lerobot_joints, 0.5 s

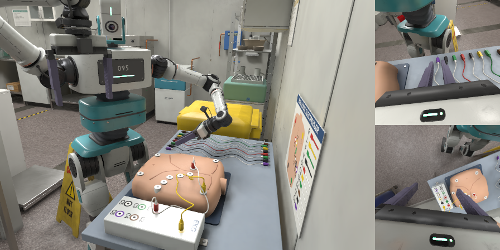R joints -22 136 48 107 135 -90 46, 370 -239 373, 0 0 -100, 0 100 0, 128. L joints 53 64 -81 100 120 -94 61, 225 244 54, -70 -42 -57, -51 86 0, 25. Torso joints 379. Base. Camera 1048 -482 538, -68 65 -34, 68 73 3
{"right_j1.pos": -22.1, "right_j2.pos": 136.3, "right_j3.pos": 47.6, "right_j4.pos": 107.5, "right_j5.pos": 134.8, "right_j6.pos": -90.4, "right_j7.pos": 45.9, "right_grip.pos": 100, "left_j1.pos": 53.3, "left_j2.pos": 63.9, "left_j3.pos": -80.6, "left_j4.pos": 99.8, "left_j5.pos": 119.8, "left_j6.pos": -94.3, "left_j7.pos": 61.5, "left_grip.pos": 20, "t1.pos": 378.6, "forward.pos": 0.0, "left.pos": 0.0, "turn_left.pos": 0.0}

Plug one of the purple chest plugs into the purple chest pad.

{"right_j1.pos": -22.1, "right_j2.pos": 136.4, "right_j3.pos": 47.6, "right_j4.pos": 107.5, "right_j5.pos": 134.8, "right_j6.pos": -90.4, "right_j7.pos": 45.9, "right_grip.pos": 100, "left_j1.pos": 48.0, "left_j2.pos": 64.2, "left_j3.pos": -82.5, "left_j4.pos": 105.7, "left_j5.pos": 116.2, "left_j6.pos": -86.6, "left_j7.pos": 63.3, "left_grip.pos": 24, "t1.pos": 378.6, "forward.pos": -0.2, "left.pos": 0.0, "turn_left.pos": 0.0}
